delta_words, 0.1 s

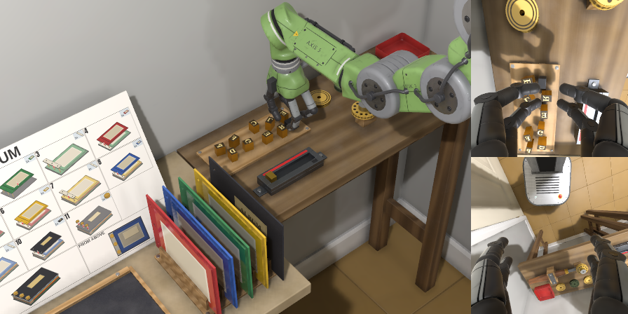R 451 970 1195, 0 100 0, -95 0 -30, 126, tips 18 -74 147, 18 74 147, -18 74 147, -18 -74 147. L 67 1155 1327, 6 100 4, 60 0 -80, 26, tips 18 21 130, 18 -21 130, -18 -21 147, -18 21 146. Base. Camera 1210, -3 69 72, 100 5 0

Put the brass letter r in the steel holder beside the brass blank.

R right 0 L left 2 down 7 away 1 ccw 1t500500500i500500500m500500500r500500500 B500500500
